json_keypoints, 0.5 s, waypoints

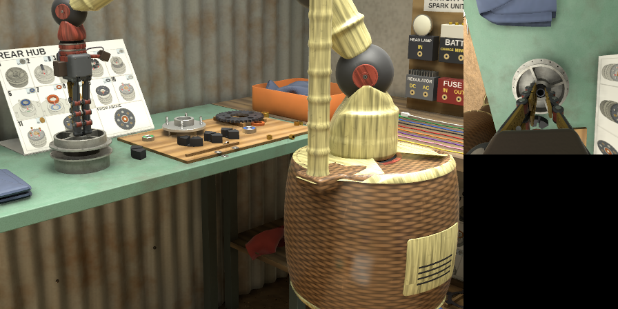R 512 493 943, -1 0 -100, 100 6 -1, 19. Base. Camera -975 1071 1306, 79 -55 -27, -57 -82 -1
{"arm": {"points": [513.5, 493.2, 1063.1, 493.0, 492.0, 943.3, 531.7, 494.3, 943.0]}, "base": [0.0, 0.0, 0.000]}

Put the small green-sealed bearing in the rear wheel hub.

{"arm": {"points": [512.9, 493.0, 1063.1, 487.6, 491.3, 943.3, 536.5, 494.2, 942.9]}}
